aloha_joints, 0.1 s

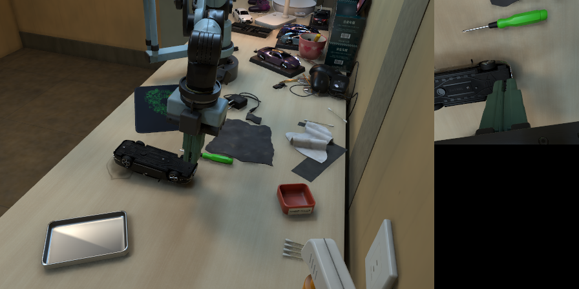R joints 30 46 114 -5 91 15, 426 -268 70, -7 -7 -100, 70 71 -10, 4. Camera 901 -485 484, -70 40 -60, 47 88 4
[0.520, 0.800, 1.987, -0.096, 1.596, 0.261, 0.04]

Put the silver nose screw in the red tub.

[0.447, 0.833, 1.921, -0.073, 1.599, 0.245, 0.05]
